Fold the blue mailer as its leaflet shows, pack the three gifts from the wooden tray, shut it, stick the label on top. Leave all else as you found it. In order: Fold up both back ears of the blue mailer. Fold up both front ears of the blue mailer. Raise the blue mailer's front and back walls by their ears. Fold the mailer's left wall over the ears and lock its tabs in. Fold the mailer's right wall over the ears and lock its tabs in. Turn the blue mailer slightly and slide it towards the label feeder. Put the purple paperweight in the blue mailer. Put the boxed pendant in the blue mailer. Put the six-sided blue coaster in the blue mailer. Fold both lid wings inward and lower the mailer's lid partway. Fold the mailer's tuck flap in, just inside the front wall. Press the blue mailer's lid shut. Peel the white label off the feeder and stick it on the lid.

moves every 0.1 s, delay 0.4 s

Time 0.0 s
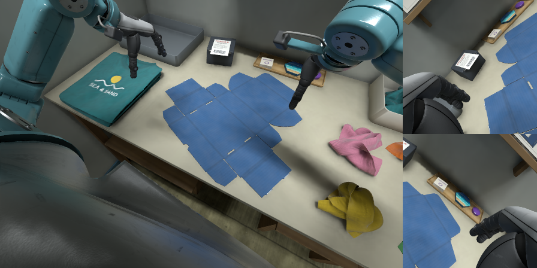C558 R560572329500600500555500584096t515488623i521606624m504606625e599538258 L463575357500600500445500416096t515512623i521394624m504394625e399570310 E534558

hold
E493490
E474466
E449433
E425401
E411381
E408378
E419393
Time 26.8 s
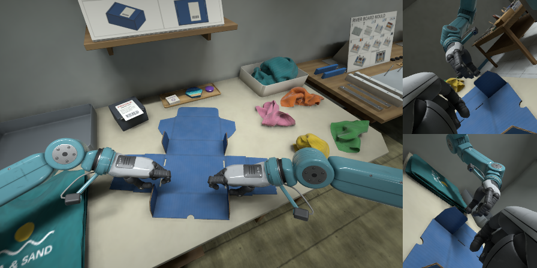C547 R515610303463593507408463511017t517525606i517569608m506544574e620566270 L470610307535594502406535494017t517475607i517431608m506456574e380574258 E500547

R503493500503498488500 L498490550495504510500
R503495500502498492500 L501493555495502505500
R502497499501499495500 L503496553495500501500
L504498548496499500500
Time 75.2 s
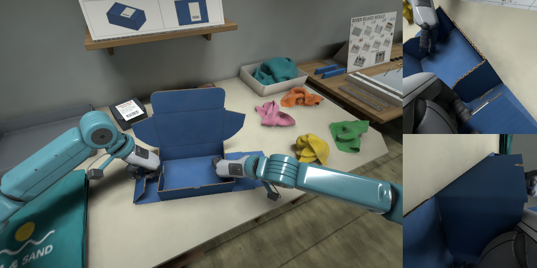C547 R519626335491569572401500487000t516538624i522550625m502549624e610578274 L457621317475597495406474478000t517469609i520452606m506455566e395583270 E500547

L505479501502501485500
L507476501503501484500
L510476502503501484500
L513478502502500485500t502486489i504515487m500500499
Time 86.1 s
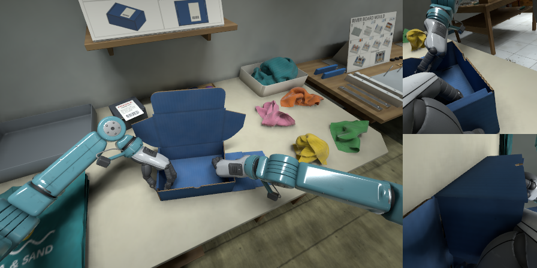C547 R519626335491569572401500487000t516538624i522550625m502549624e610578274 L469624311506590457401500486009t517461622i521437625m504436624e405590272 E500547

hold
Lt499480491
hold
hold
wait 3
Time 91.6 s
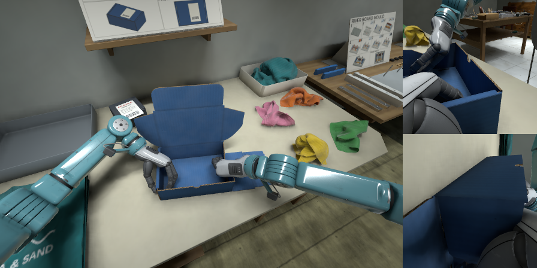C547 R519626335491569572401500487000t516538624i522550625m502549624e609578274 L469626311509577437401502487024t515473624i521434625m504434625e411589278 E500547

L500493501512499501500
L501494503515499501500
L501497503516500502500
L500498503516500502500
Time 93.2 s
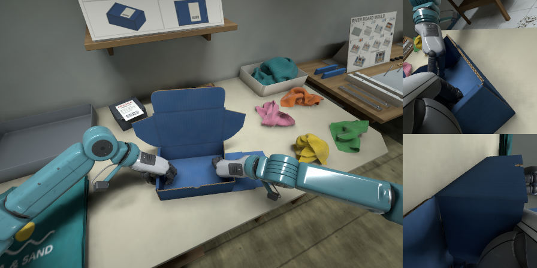C547 R519626335491569572401500487000t516538624i522550625m502549624e610578273 L468624316499600505401500486026t515474624i521433625m505433625e397590263 E500547

hold
R500506500t501516495i498490496m502496498 Lt500495500i500505500m500504500
R500502501t500501500i500499500m500499500
R500502501500499500500t500499500i500501500m500501500 Lt500495500i500505500m500504500
Rt500498499i501501499m499501499 Lt500496500i500505500m500504500
Rt500499499i500502499m499502499 L500500500t500496500i500505500m500504500
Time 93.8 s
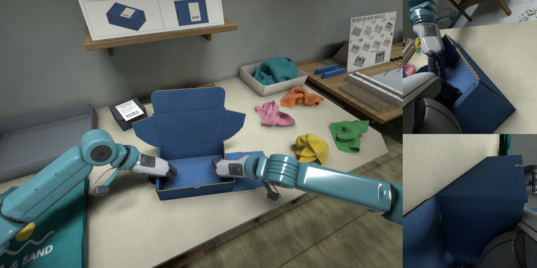C547 R519626335491569572401500487000t516538624i522550625m502549624e610578273 L468625316499600510401500486025t515473624i521433625m505433625e396590262 E500547

R500501501t500498500i500503500m499503500 Lt500496500i500505500m500504500
R501498499499500500500t500492500i500512500m500512500 Lt500496500i500506500m500504500
R502493496496500500500t500486501i500515500m501513501 Lt500496500i500501500m500504500
R503486493492500499500t500489500m501512501 Lt500501500m500505500
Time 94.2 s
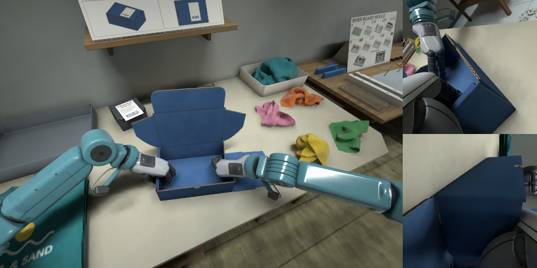C547 R519626334490569572401500487001t516535624i522552625m502551624e610577274 L468625316499600510401500486013t515467624i521439626m505439625e396590261 E500547

R503481490489500498500t500496500m502507501 Lt501494498i500506498m500501499
R503478491486499498500t500502500i499501500 Lt502482493i499514495m500504497
R503476493484499498500 Lt503471488i498520492m500507496
R503476495482500497500m501500500 Lt504469486i498521491m500509496
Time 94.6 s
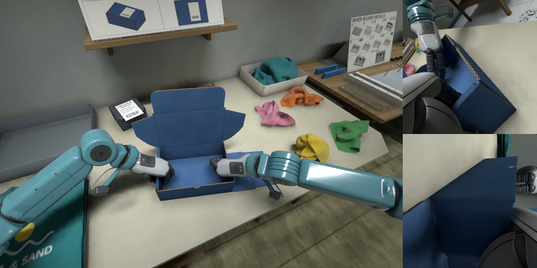C547 R519624333491572569401500487023t516526624i522564625m502562624e610576274 L468624316499600510401500486007t515465625i521442626m505443625e396590261 E500547

R503477497482500497500 Li500521490
R504478499482500498500
R506479501483500498500
R509481501482501499500 L500500500500501500500
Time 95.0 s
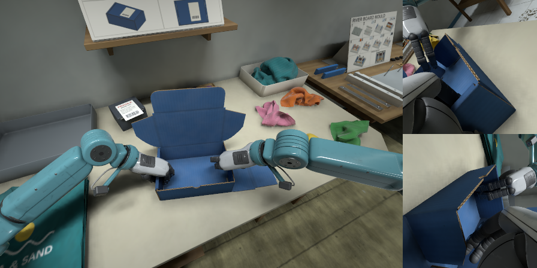C547 R521615329493585553401501486027t516525624i521567625m503567625e612566279 L468625316499600510401500486004t514463624i518445625m504444625e396590261 E500547

R512482502482501500500 L500500500500503500500
R516484503483501501500e500489504 L500500500500504500500
R518487503484501501500 L500500500500504500500
R516490503486502501500 L500502500
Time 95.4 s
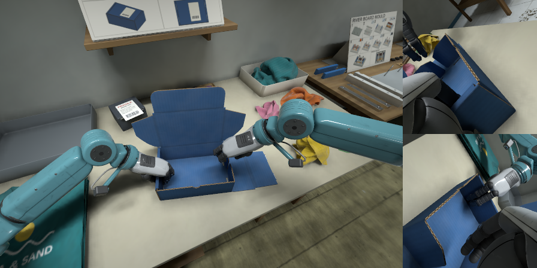C547 R523607328496595530401501486026t516526624i521567625m504567625e611558284 L468625316499600510401500486003t514463624i519445625m504444625e396590261 E500547

R512492503490501501500 L500503500500502501500
R507496501495500500500
hold
R500501501 L500502500500500500500
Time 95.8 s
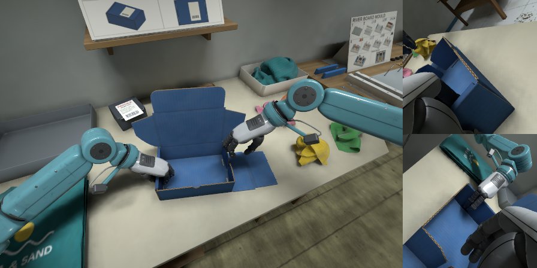C547 R530600328496600506401496488026t516526624i521567625m504567625e610554286 L468624316500600510400501491003t515463624i519445625m504444625e396590262 E500547

hold
hold
R500500500
Lt503470486
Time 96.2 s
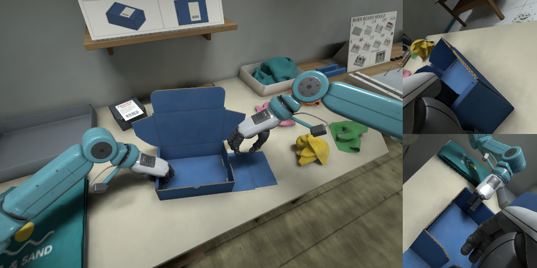C547 R532599328495600500401495489026t516526624i521567625m504567625e610553286 L468624316499600510400500492003t515463624i519445625m504445624e396589263 E500547

R500500499
hold
R500500499
hold
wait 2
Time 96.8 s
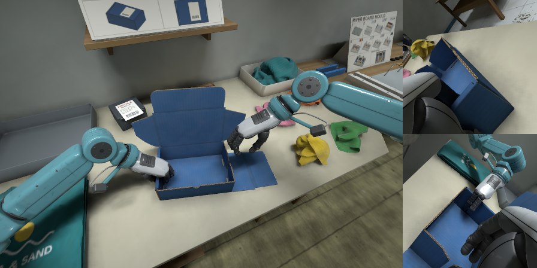C547 R532599328495600500401495489026t516526624i521567625m504567625e610553286 L468624316499599510400500492003t515463624i519445625m504445624e396589263 E500547

Rt499499500i500502501
Rt499492502i499512503m500493496
Rt499478502i497525502m501481478
Rt500470500i495529499m502479462
Rt501472497i496526496m501488460
Rt501482496m501495473
Rm501499488
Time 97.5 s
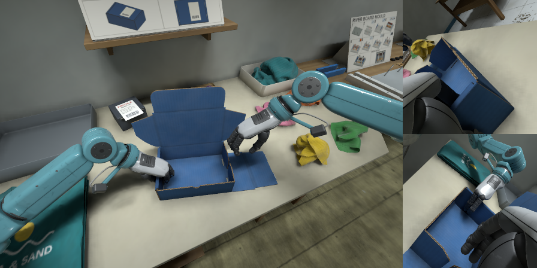C547 R532599328495600500401495489028t515525624i521569626m504567625e610553286 L468624316499599510400500492003t514463624i519445625m504445624e396589263 E500547

Rt500496499m500499495
hold
hold
hold
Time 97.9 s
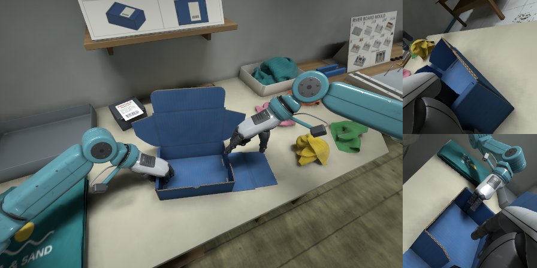C547 R532599328495600500401495489065t515494625i516602625m506545583e610553286 L468624316499599510400500492003t514463624i519445625m504445624e396589263 E500547

Lt502471486m500507497
Rt500502501i499493502
R504503501500501501500t500507502i499488502
R509506502499501502500t500511501i500484498
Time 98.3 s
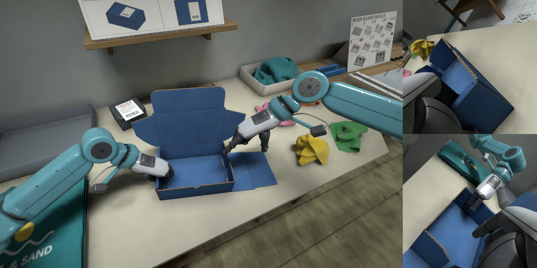C547 R532599328495600500401495489072t515488623i516606624m506544575e610553286 L468624316499599510400500492003t514463624i519445625m504445624e396589263 E500547

R516509502499501503500t500512501i500488496
R521510503500501504500t500510500i500490489
R524512504500502505500i501489484
R524513504499502505500t500502497i501490487
R524513504499502505500t500505493i501490493
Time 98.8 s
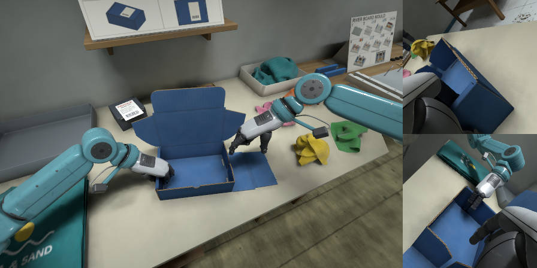C547 R534600328493600499401493490057t515495625i515590624m506544575e611554285 L468624316499599510400500492003t514463624i519445625m503444625e396589263 E500547

R524514503500502505500t501510486i501492499
R523515503500501504500t501511484i501495500
R522517503500501503500t500510488i500497500
R519519503500501502500t500509494i500499500e503503495
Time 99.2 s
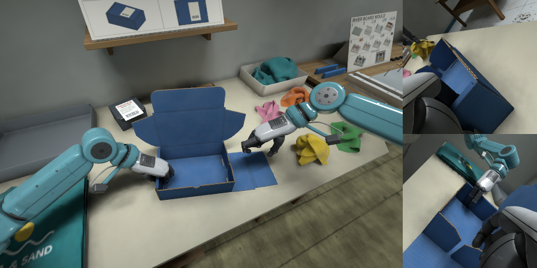C547 R544605330486599499401486492041t515504624i516576608m506544575e616557280 L468624316499599510400500492003t514463624i519445625m503444625e396589262 E500547

R517521503t500505500i500498500
R513523502t500503499i501494498m500500498
R508525501i500499500m501500500
R505524501t501502499i500501500
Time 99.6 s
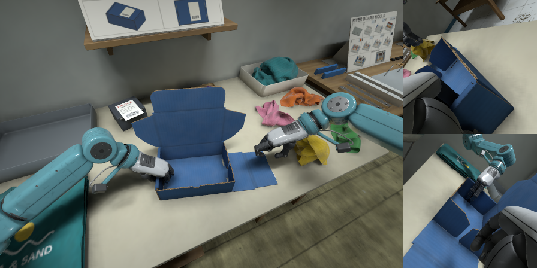C547 R553612331481598499402481494024t516518607i517570608m506544575e619560275 L468624316499600510400500492003t514463624i519445625m503444625e396589262 E500547

R504521501500500500500t501503500m500500501
R503516500 Lt501471487i500522490
R503511500i500501500
R502506500
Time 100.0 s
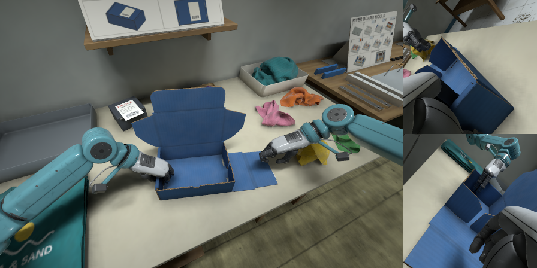C547 R558621332480598499402480495018t516522606i517567607m506544574e618562274 L468624316499599510400500492003t514463624i519445625m503444625e396589262 E500547

Li498520490
hold
hold
hold
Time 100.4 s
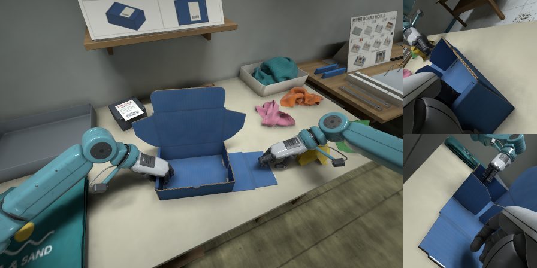C547 R559628332480598499402480495016t517525606i517569607m506544574e617566274 L468624316499599510400500492003t514463624i522445626m503445625e396589262 E500547

R499509501
R497516501500499500500
R495513500
R494505499
R493504498
R492503499
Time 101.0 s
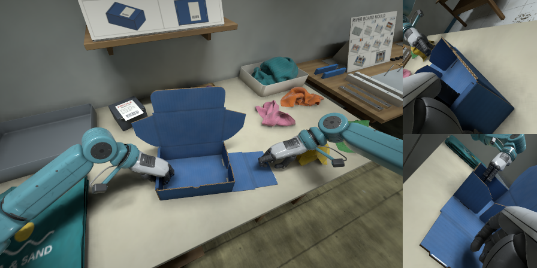C547 R559629332480598499402480495017t517525606i517569607m506544574e616566274 L468624316499599510400500492003t514463624i520445625m503445625e396589263 E500547

R494503499
R494502499
R495501499
R495500499
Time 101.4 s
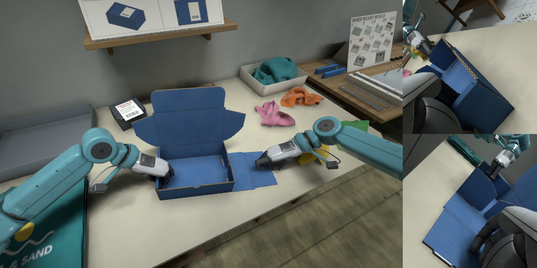C547 R557631332480598499402480494017t517525606i517569607m506544574e615568275 L468624316499599510400500492003t514463624i520445625m503445625e396590263 E500547

R495499499
R495498499
R496497499t500503499
R496496499
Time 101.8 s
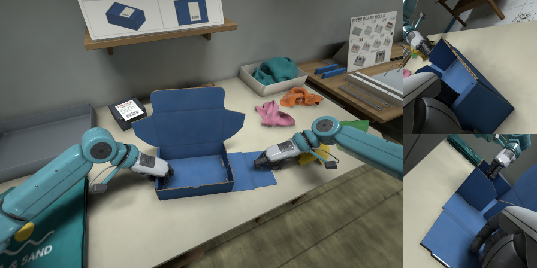C547 R556631332481598499402481494018t517524607i517569607m506544574e615568275 L468624316499599510400500492003t514463624i520445625m503445625e396589263 E500547

R495494499t500504498
R495493499499500502500
R495492499t500505497
R494491499t500506497e501494501
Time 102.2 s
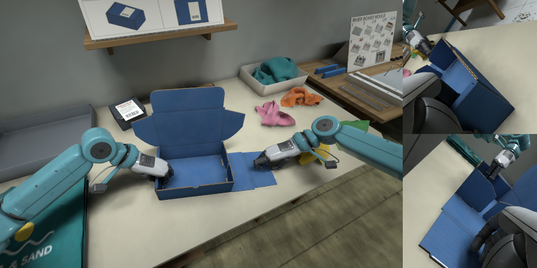C547 R556630332481598499402481494019t517523608i517569607m506544574e615568275 L468624316499599510400500492003t514463624i520445625m503445625e396589262 E500547

R492488499500499501500
R490487499t500506498
R488487498500500502500t500507498
R486486498
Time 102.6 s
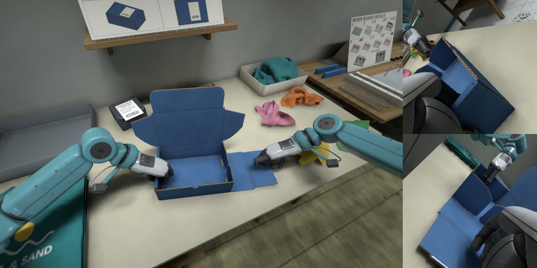C547 R556628331479598498402479494019t517522607i517569607m506544574e615567275 L468624316499599510400500492003t514464624i520445625m504445624e396589262 E500547

R484486498500499502500
R482488498499499502500t501507498
R480491497
R479494497500499502500t501506500
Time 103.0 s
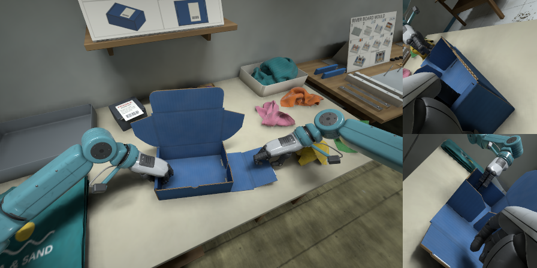C547 R554623332479598499402479494019t517523606i517569607m506544574e616565275 L467625317499599510400499492003t514464624i520446625m504445624e396589262 E500547

R479498497500499502500t501504502
R479500497499500502500t501501503
R479503497499500502500t500498504
R481505497t500496505
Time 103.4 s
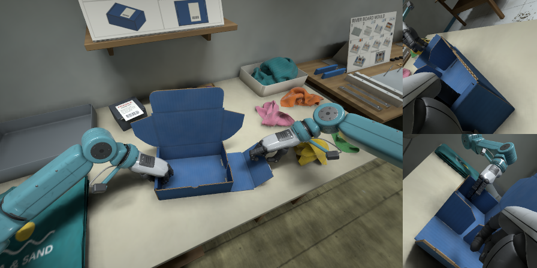C547 R548617331477597498403477494015t517526603i517569607m506544574e616563276 L468625317499599510400500492003t514464624i520446625m504445624e396589263 E500547

R489506498t500493506
R496506499t500491506e499500502
Rt500493504
hold
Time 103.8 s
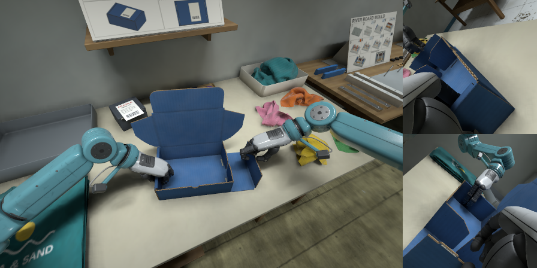C547 R540615330474597498404474494009t517533602i517569607m506544574e615564278 L468625317499599510400500492003t514464624i520445625m504445624e396589263 E500547

Rt500498501
hold
Rt500501498
Rt500502498
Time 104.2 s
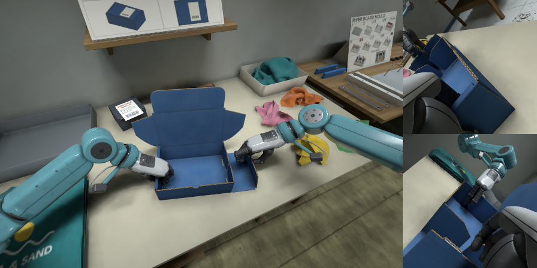C547 R537616329474597498404474494017t517524608i517569607m506544574e614564279 L468624316499599510400500492003t514464624i520445625m503445625e396589262 E500547

Rt500503497
Rt500503498
hold
Rt500503499
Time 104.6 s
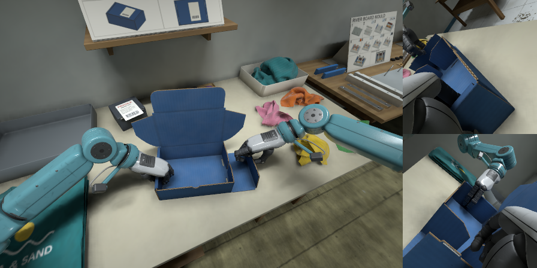C547 R537616329474597498404474494020t517521609i517569607m506544574e614564279 L468624316499599510400500492003t514464624i520445625m503445625e396589262 E500547

Rt500500499i500497500
R501501500500500498500t500499500i500495500
R503503500500501496500t500499500
R503504500500501494500i501495500
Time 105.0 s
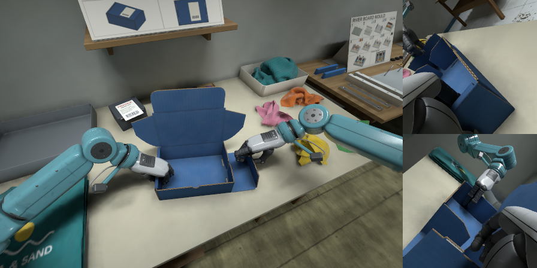C547 R537616329474597498404474494018t517523607i517569607m506544574e614564279 L468625316499599510400500492003t514464624i520445625m503445625e396589262 E500547

R503503499501501494500i501495500
R503503499501500494500i501495500
R503503499500500494500i500495500
R503503500500501494500i500495500
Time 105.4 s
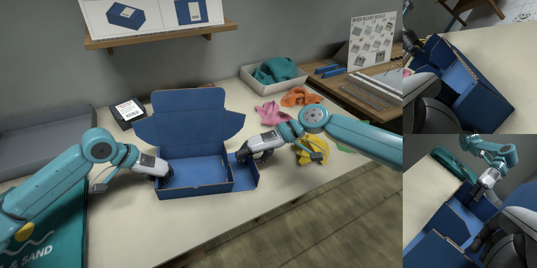C547 R538616329477597498403477494017t517523606i517565608m506544574e614564279 L468625316499599510400500492003t514464624i520445625m503445625e396589262 E500547

R502503500500501494500i500495500
R498504499500500492500i501495500
R492504499500500490500i501495500
R488503499501500488500t500501500i500499499
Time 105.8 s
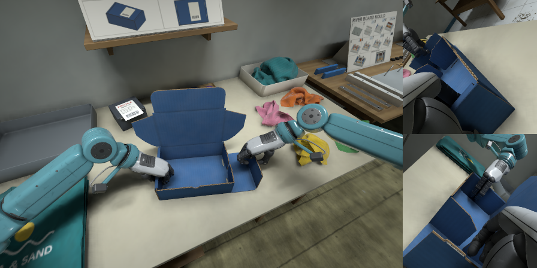C547 R539618329484599499401484495014t517523606i518560608m506544574e614562279 L468625316499599510400500492003t514464624i520445625m503445625e396589263 E500547

R487504499501500486500t500505499i500497497m500500498
R487504499500500485500t501511497i502493494m500500497
R488504499500500486500t502516495i503488492m500500497e481489519 Lt501470486m501505497
R490503499501500488500t501514495m500500497e484491515
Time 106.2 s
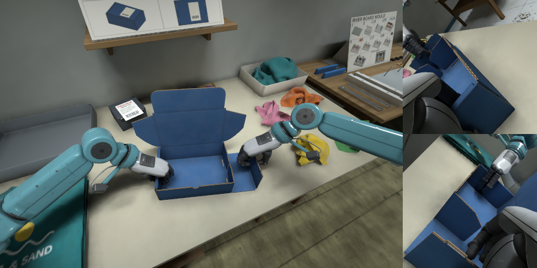C547 R539619328495600499400495495011t517523606i519555608m506544574e612560282 L468625316499599510400500492003t514464624i520445625m503445625e396589262 E500547

R491502499501500492500t502517491i501490496m500500497
Ri502490495m500500497
Ri502489493m500500497
Ri503488491m500500497
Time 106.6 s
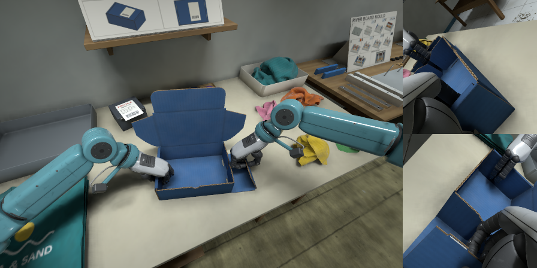C547 R535621328515599500401515496004t517528606i521549604m506544573e605557289 L468625316499599510400500492003t514464624i520445625m504445625e396589263 E500547

Rm500500497
Rm500500497
hold
Rt501514489i503487490m500500497
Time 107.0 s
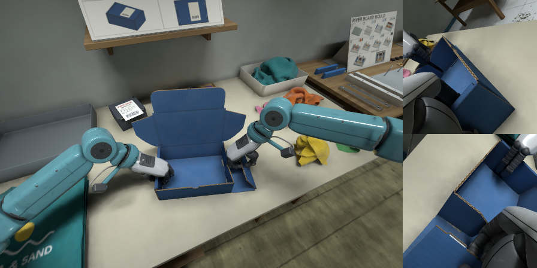C547 R534621328525597501403525496000t518532609i520548606m506545569e602556292 L468625316499599510400500492003t514463624i520445625m504445624e396589262 E500547

R497500500
R494498500499500503500
R491494500499500506500
R493488500500499510500
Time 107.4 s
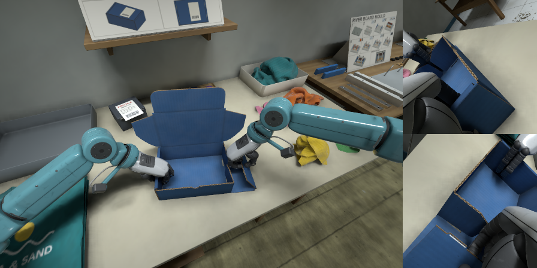C547 R534621328525597501403525496000t518532609i520548606m506545566e602556292 L468625316499599510400500492003t514463624i520445625m504445624e396589262 E500547

R495482499500499513500
R495477499499499516500
R492475499498500517500t501514489i504486487m500500499
R490476498499500516500
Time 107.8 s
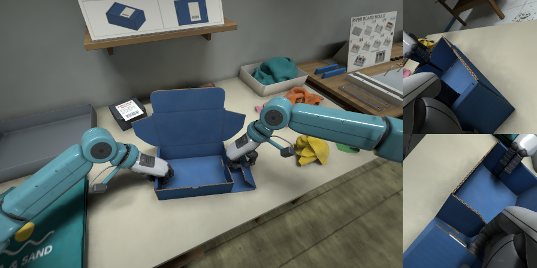C547 R533621328524597501403524496000t518532609i520548606m506545564e602556291 L468625316499599510400500492003t514464624i520445625m504445624e396589262 E500547

R487478498499499515500
R485481498499499514500
R484485498499499512500
R484488498499500510500t501512491
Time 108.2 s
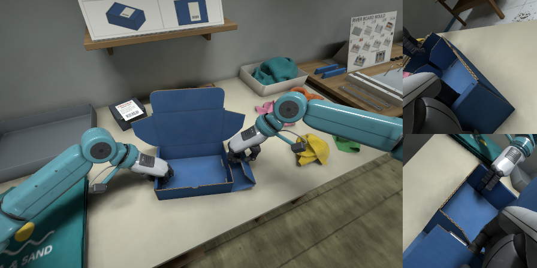C547 R531613328508600501400508496001t518532609i519549608m506545564e607556288 L468625316499599510400500492003t514464624i520445625m504445624e396589262 E500547

R485492498499500509500
R490496499
hold
hold
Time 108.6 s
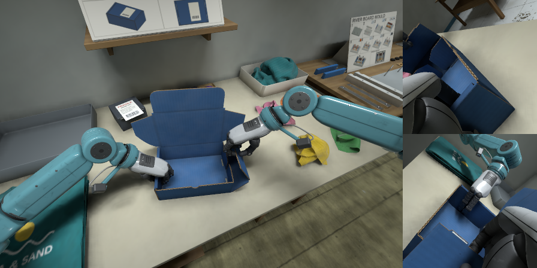C547 R525603327488599500401488496001t517532608i519551608m506545563e609557286 L468625316499599510400500492003t514464624i520445625m504445624e396589262 E500547

hold
hold
Rt500511493i504483487
Rt500510495i503487492
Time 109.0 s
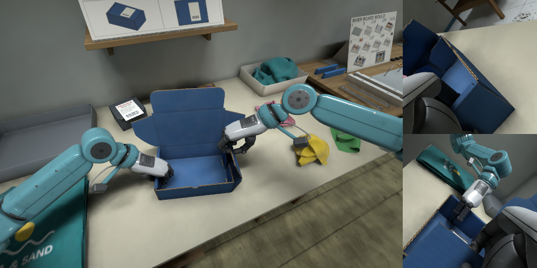C547 R521600327482598499402482496000t517533607i519551607m506545563e608558286 L468625316499599510400500492003t514464624i520445625m504445624e396589263 E500547

Rt500502503i500496505m500495507
Rt499486514i497518518m499503535
Rt498468517i499543518m497534558
Rt498462511i500544510m496560551
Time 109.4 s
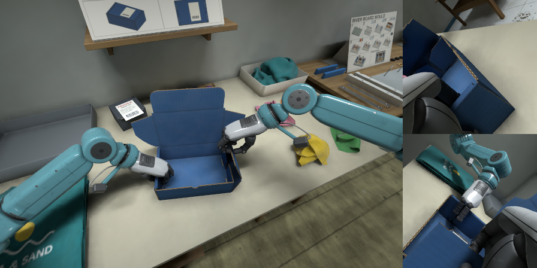C547 R521600327482598499402482496000t517533608i519550607m506545563e608558286 L468625316499599510400500492003t514464624i520445625m504445624e396589263 E500547

Rt499472502i504536499m497557526
Rt500484497m501533505
Rt500490497i503509498m502513500
hold
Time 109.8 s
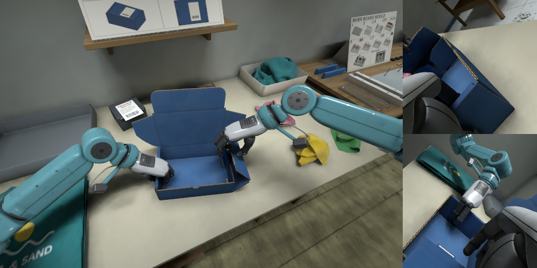C547 R521601326481598499402481496025t516518622i516570626m505547599e608558286 L468625316499599510400500492003t514463624i520445625m504445624e396589262 E500547

Rt500495498
Rt500499499i500497501
R502497499500499500500t500508502i500491501m500494499
R504491497500497500500t500515503i500488501m500489499e503493500
